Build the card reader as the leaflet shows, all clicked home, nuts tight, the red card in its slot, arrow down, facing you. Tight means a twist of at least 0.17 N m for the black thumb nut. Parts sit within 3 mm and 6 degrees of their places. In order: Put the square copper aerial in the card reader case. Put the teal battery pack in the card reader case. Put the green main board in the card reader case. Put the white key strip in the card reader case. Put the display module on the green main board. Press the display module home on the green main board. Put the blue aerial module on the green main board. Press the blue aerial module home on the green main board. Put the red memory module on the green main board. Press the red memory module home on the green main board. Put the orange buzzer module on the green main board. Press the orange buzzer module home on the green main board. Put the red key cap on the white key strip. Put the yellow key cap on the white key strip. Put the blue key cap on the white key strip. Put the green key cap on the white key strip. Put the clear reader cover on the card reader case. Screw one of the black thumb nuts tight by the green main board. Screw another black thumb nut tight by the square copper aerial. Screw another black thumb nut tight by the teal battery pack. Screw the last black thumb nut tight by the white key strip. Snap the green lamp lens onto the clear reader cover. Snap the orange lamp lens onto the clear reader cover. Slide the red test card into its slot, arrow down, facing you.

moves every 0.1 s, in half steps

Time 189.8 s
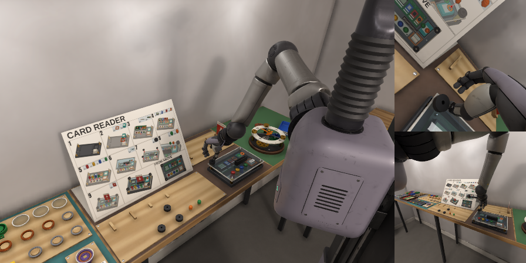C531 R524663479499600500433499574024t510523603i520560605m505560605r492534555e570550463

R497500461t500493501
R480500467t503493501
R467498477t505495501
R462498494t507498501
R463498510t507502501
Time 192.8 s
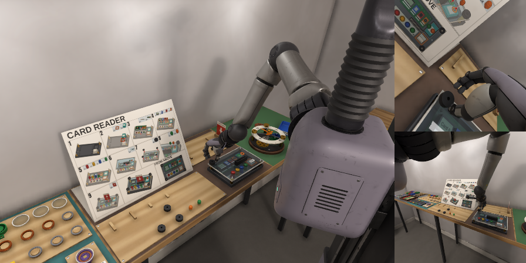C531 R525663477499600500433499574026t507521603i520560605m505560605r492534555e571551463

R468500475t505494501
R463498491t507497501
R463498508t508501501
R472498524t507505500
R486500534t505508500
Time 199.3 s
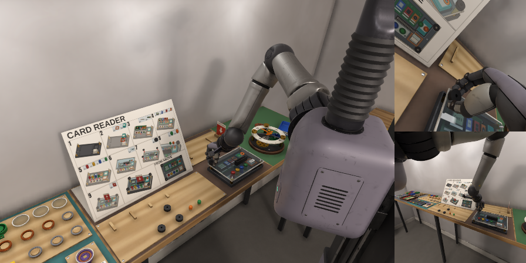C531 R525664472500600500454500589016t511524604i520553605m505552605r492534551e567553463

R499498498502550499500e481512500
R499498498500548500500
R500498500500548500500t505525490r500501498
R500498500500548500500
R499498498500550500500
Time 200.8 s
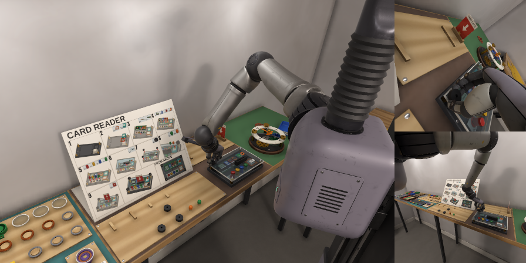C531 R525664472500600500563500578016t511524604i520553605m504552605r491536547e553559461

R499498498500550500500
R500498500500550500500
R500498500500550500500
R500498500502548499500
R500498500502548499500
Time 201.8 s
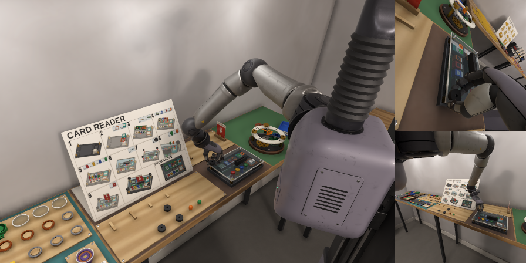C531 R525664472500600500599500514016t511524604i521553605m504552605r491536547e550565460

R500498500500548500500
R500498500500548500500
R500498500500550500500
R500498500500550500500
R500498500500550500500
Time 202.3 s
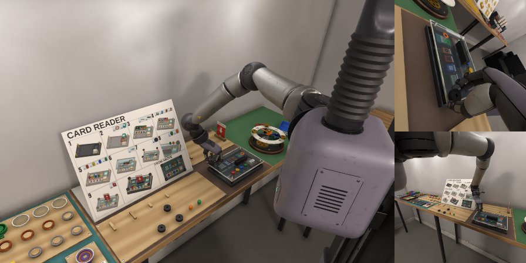C531 R525664472500600499597500478016t510525604i521553605m505553605r491536547e551567461

R500498500500550500500t508525490
R500498500502546499500
R500496500502532499500
hold
R500498500501506502500t510525490i496486495m500488495
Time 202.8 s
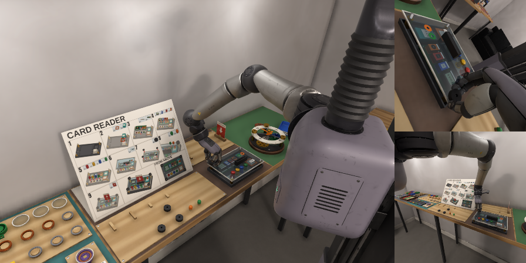C531 R525664472501600500587499451016t510525604i521553605m505553605r491536547e552569461

hold
hold
R500498500500516500500
R500498500500534500500
R500498500500546500500
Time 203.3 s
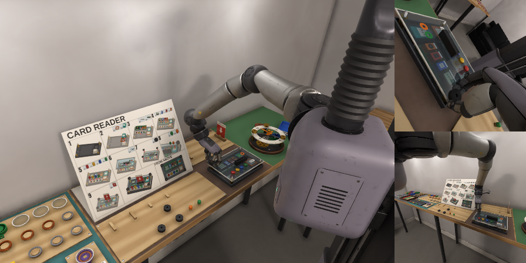C531 R525664472500600500584500446016t511525604i519553605m505553605r491536547e553570461

R500498500500550500500
R500498500500550500500
R500498500500550500500
R500498500502550499500
R502498499502546499500
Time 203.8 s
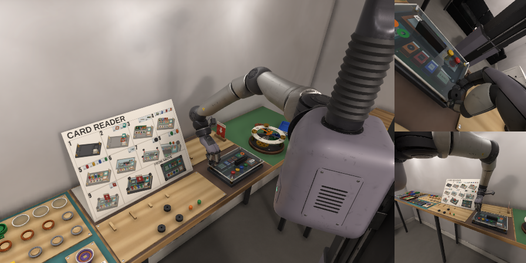C531 R525664472500600499556499417016t513525604i519554605m505553605r491536547e556571462

R502498499500534500500
hold
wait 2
Rt505519493i499488496m500491496
Rt502507498i500496499m500497499
Rt500499500i500501500m500501500
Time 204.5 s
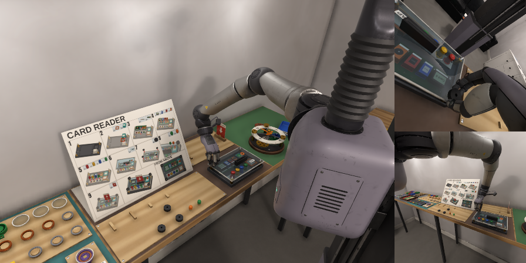C531 R525664472500600499543499410017t513524604i520554605m505553605r491536547e559572463

Rt500498500i499502500m500502500
Rt500497500i499503500m500503500
Rt501496500i499504500m500504500
Rt500496500i500504500m500505500r500499504
Ri501502500m500503500
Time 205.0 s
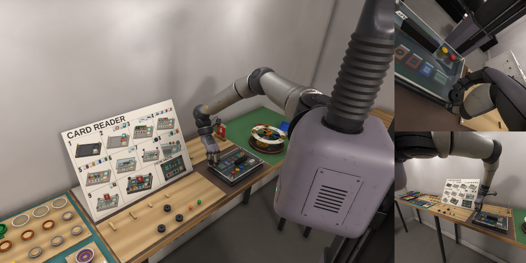C531 R525664473500600499543499410025t514520604i519558606m505557605r491536547e559572463

R499498498502494499500t499499500r500500505
R499498498503472501500r501499505
R499498498501446502500
R501498497500428500500r501499503
R499498498500422500500
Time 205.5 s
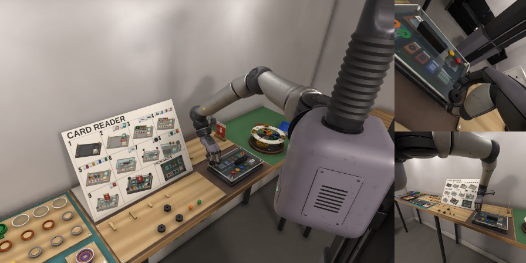C531 R525664473500600500565500424029t513519604i520560606m505560605r492534554e556571462

R499498498500420500500r500500501
R499498498500418500500
R501498497502418499500
R499498498502420499500
R501498497500420500500
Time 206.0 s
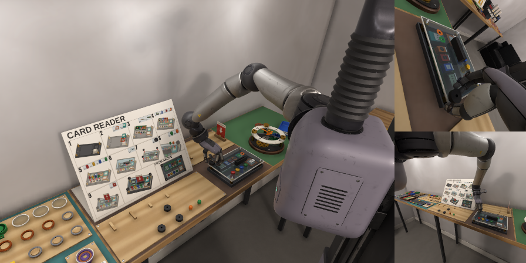C531 R525664473500600500595500469029t513519604i520560606m505560605r492534555e551568461

R499498498500420500500
R501498497500420500500
R499498498500420500500
R501498497500420500500
R499498498500420500500
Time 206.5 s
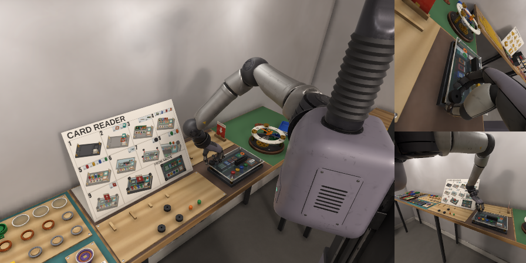C531 R525664473500600500594500535029t513519604i520560606m505560605r492534555e551563460

R501498497500420500500
R501498497500420500500e521484506
R501498497500420500500
R499498498501420502500
R499498498501418502500
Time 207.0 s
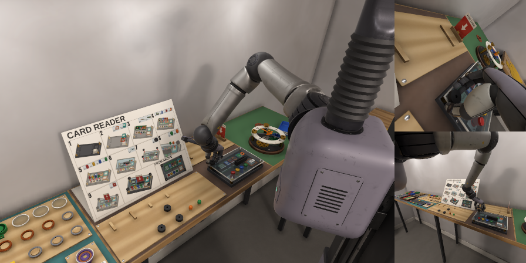C531 R525663473500600500557500582029t513519604i520560606m505560605r492534555e555559461

R499500496501418502500
R499500496502420499500
R499498498502420499500
R499498498500420500500
R501498497500420500500e551488508
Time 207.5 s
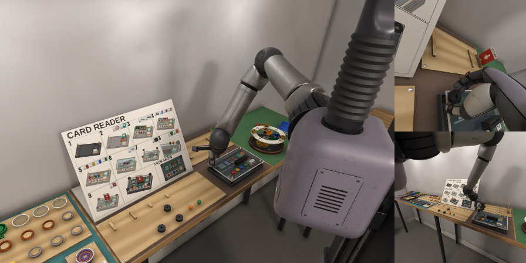C531 R525664473500600500505500600029t513519604i520560606m505560605r492534555e561555462

R501498497500420500500
R501498497500420500500
R499498498500418500500
R499500498500422500500
R499500498500446500500
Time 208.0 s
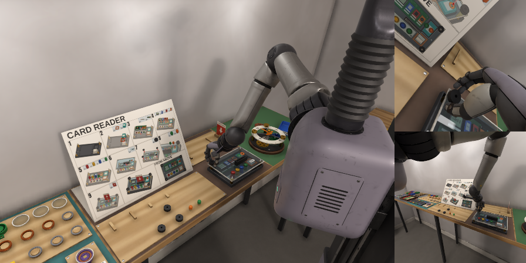C531 R525663473500600500442500582029t513519604i520560606m505560605r492534555e570552463

hold
R499498498
hold
R499498498
Rt500504500i500495500m500496500
Rt500505500i500494500m500495500
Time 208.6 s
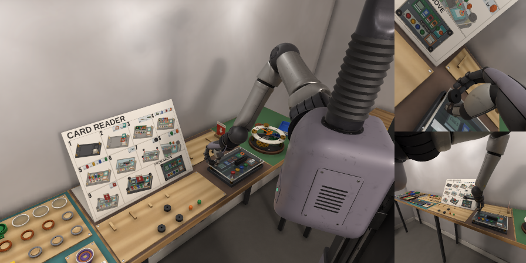C531 R525664472500600500433500574027t513519604i520559606m505559605r492534555e572552463

Ri500494500m500495500
Rt500504500i500493500m500495500
Rt500499500i500498500m500497500
Rt501509498i499494498m500496498r500500499
Rt502519494i498491496m500492496r500500497
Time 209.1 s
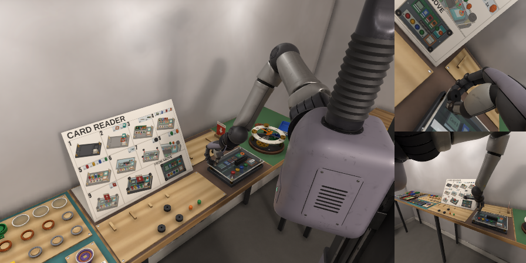C531 R525664473500600500433500574018t513523604i520553606m505554605r492534555e572552463

Rt503526490i498487495m499489494
R501498497500502500500m499489495
R499498498501516502500i498487495m499488495r500500498
R499498498501532502500r500500498
R497498499500544500500r500500498
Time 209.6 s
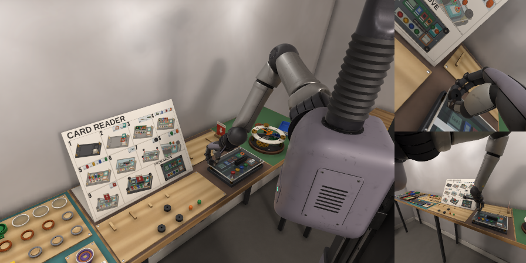C531 R525664472500600500439500579015t512525604i521552605m504553605r492534551e571552463

R498498501500548500500
R500498500502550499500t504520492i497489496m501491496r500500498
R500498500502550499500t506523492i496488496m501490496
R500498500500550500500t507524491m500489496r500500498e481510500
R500496500500550500500r500501498
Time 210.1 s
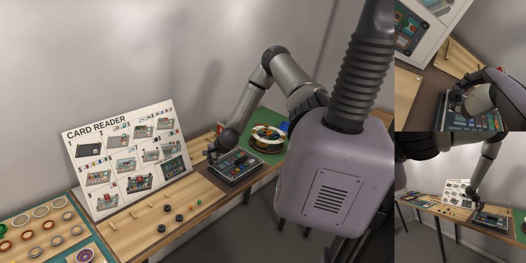C531 R525664472500600500472500596016t509524604i520552605m505553605r492534549e566554463

R502498499500550500500t509525490m499489495
R499498498500550500500
R499498498500548500500
R499498498500548500500t510525490i498487495r499501499
R499498498499550498500
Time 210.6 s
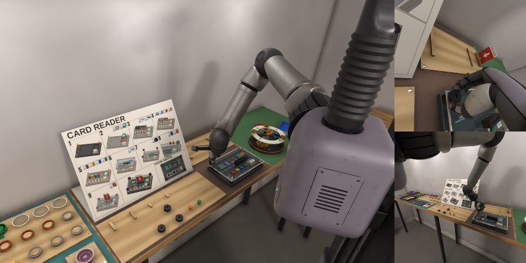C531 R525664473500600500512500599015t508525604i520552605m505552605r491536547e560556463

R499498498499550498500t512525490
R499498498500550500500
R499498498500548500500
R499498498500540500500
R499498498500528500500t514525490i497487495e498510501
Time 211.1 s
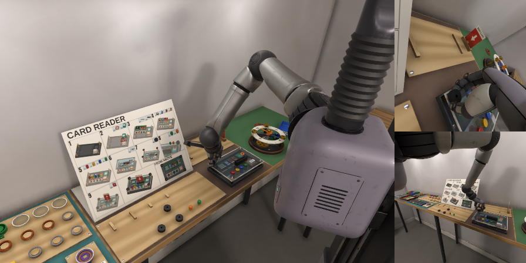C531 R525664473500600500544500590015t506525603i520551605m505553605r491536546e556558462

R499496498500520500500
R499496498500518500500t516525490
R499498498500518500500
R499498498500518500500
R499498498500518500500t517525490
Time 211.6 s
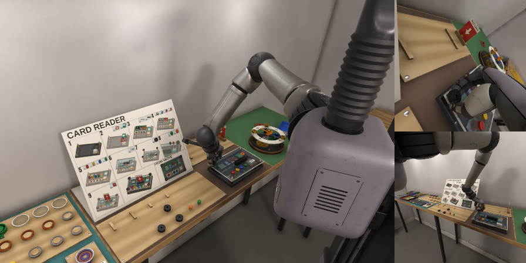C531 R525664473500600500556500583015t507525603i520552605m505553605r491536546e555559462

R499498498500518500500
R499498498500518500500
R499498498500518500500
R499498498500518500500
R499498498500518500500
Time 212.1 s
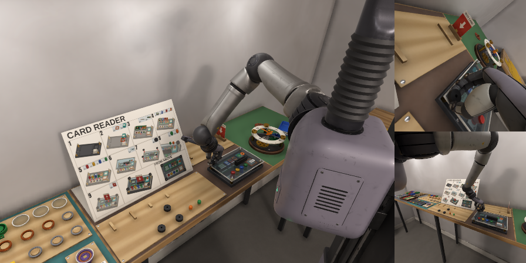C531 R526664472500600500565500576015t507525604i520552605m505553605r491536546e554560461

R497498499500518500500
R497498499500518500500
R497498499500518500500i497485494
R496498501500518500500
R496498501500518500500
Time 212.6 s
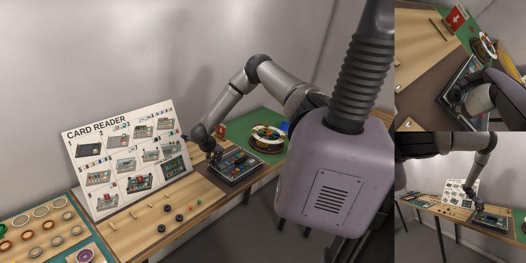C531 R526664472501600500574500567014t507525603i521552605m505551604r491536546e553561461

R496498501500520500500
R499500498500498500500
hold
R499498498500492500500
hold
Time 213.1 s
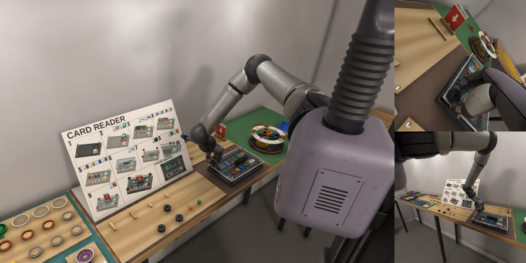C531 R526664472501600500574499567014t507526603i521552605m505551604r491536546e553561461

hold
Rt515521492i497486495m500493497
Rt507509498i498494498m500497499
Rt500499500i500501500m500501500
Rt500498500i500502500m500502500
Rt501497500i500503500m500503500
Rt502496500i500504500m500503500
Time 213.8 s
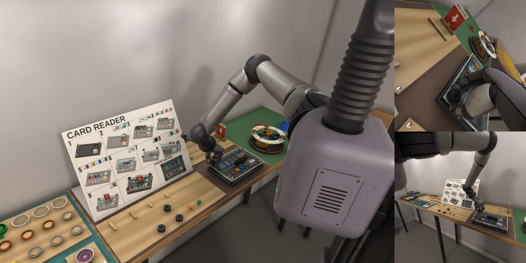C531 R526664472501600500574500567019t506523603i521555606m504554604r491536546e553561461

Rt504495501i499505500m500506500r500499503
Rt505496501m501506501r500499504
Rt504498501m501504501r500499504
Rr501499505
Rt502500500r501499505
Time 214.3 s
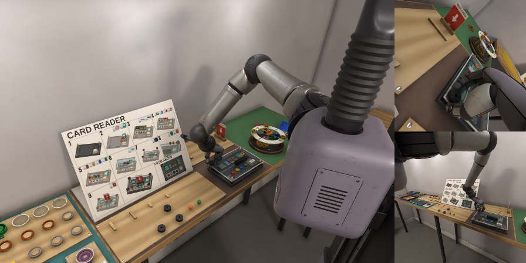C531 R526664472501600500575500567029t511518605i520560605m505560605r492534552e553561461

R497482492m500499500
R495462485
R482452458500494500500r500500501
R469458426500484500500
R454472400500472500500
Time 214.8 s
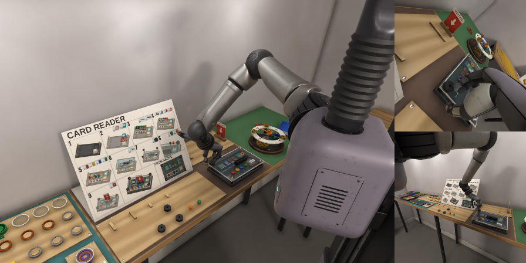C531 R523657466500600500572500569029t512519604i520560606m505559605r492534555e553557460

R448486383500462500500
R445496375500456500500
R445498373500454500500
R445498375500454500500
R445498375498454501500e418510439
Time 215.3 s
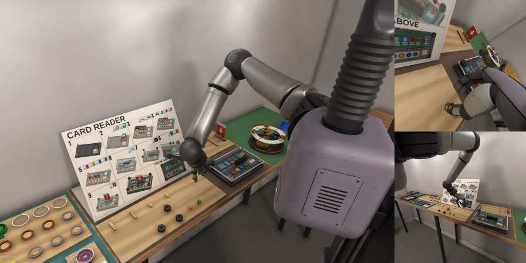C531 R510656438501600501544499590029t512519604i520560606m505559605r492534555e535555451

R445500373498454501500e424514437
R445500373498454501500
R448504376498456501500
R450510382498458501500
R460526408500468500500
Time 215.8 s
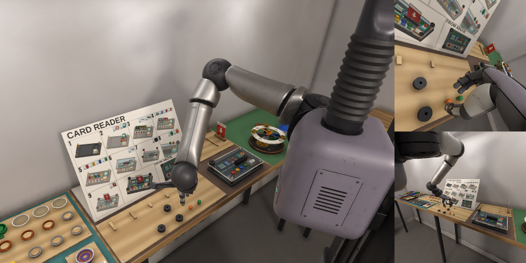C531 R499656414500600500515500599029t512519604i520560606m505559605r492534555e519559435

R475540437500478500500
R487538467
hold
hold
hold
hold
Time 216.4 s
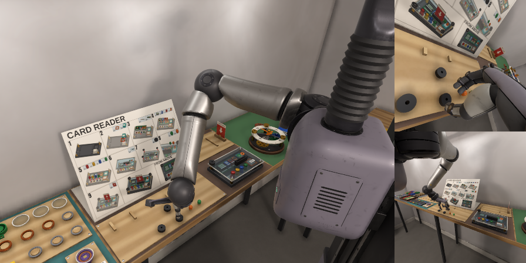C531 R496663406501600500506500600029t512519604i520560606m505559605r492534555e514564428

R502510499501500502500t500499500i500501500m500502500
R504522499
R504530499501498502500
R504530499
R502526499
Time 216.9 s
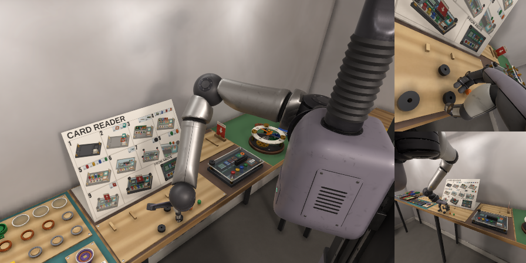C531 R496667406500600500505500600031t512518604i520561606m505561605r492534555e513567427

R502522499
R500514500
hold
hold
hold
R501498497t500504500i500495500m500495500
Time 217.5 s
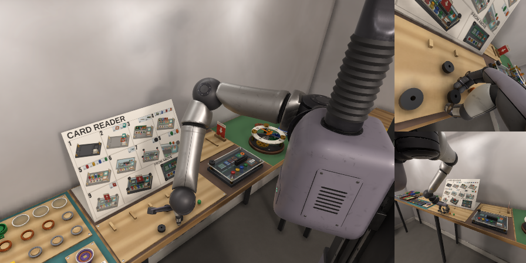C531 R496670406500600500505500600031t512518604i520561606m505561605r492534555e513570426

Rt500505500i500494500
Ri500494500m500495500
Rt500504500i500494500m500494500
Rt500504500i500494500m500495500
Rt500499500i500499500m500494500
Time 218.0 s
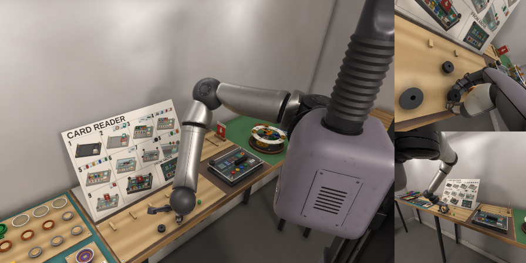C531 R496670406499600500505500600020t512522605i520554606m505554606r492534555e513570426

Rt501504499i499497499m500499499
Rt501510497i499495498m500497498r500500499
Rt501515496i499494498m500496497r500500497
Ri499494498
R500496500i499492498m499495498
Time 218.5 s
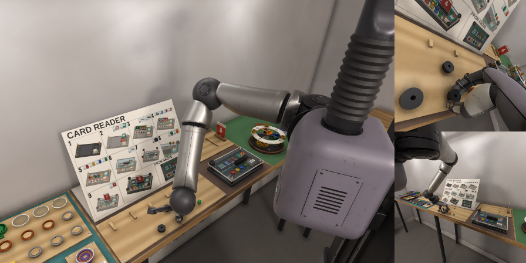C531 R496670406499600500505500600017t512523604i520553606m506553605r492534553e513570426

R500482500r500500498
R502464499t502513497r500500498
R506442504r500500498
R514430516500498500500t502514496m500495498r500500498
R533436542500490500500m500494498r500500498
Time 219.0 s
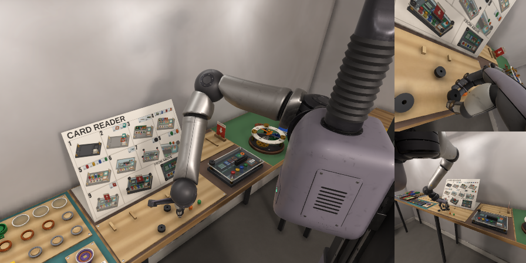C531 R497662407499600500504500600017t512523604i521553606m505553605r492534550e514563429

R553452569500484500500t502514496i498491497r500500498
R568472589500478500500e563454576
R576486599500474500500e572462577
R580496600500472500500r499501499e580470574
R580498600502472499500e584468569
